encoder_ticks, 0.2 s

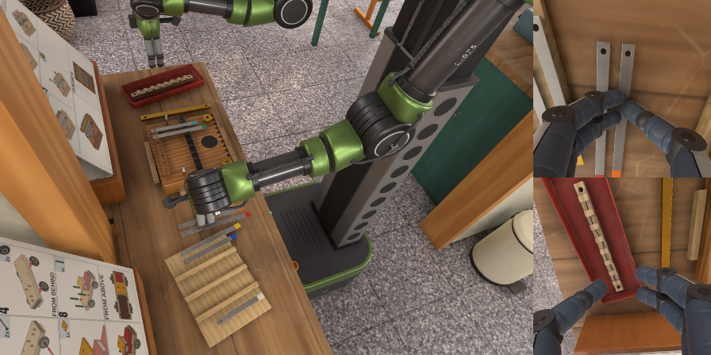R joints 7 10 91 -40 -94 -102, 527 -344 147, 0 0 -100, -1 100 0, 28, tips 0 -23 145, 12 22 147, -12 22 147. L joints -3 11 68 41 -79 85, 520 126 18, 0 0 -100, 1 -100 0, 0, tips 0 9 145, 12 -8 147, -12 -8 146. Torso joints 814. Base. Camera 618 556 808, -30 -51 -81, -92 36 12
2125,2164,3080,1597,982,882,28,0,-23,145,12,22,147,-12,22,147,2012,2175,2817,2512,1149,3018,0,0,9,145,12,-8,147,-12,-8,146,814,0,0,2048

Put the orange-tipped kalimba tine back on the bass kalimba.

2125,2164,3080,1597,982,882,28,0,-23,146,12,22,147,-12,22,147,2012,2175,2816,2512,1150,3018,0,0,-2,141,12,1,144,-12,1,143,814,0,0,2048
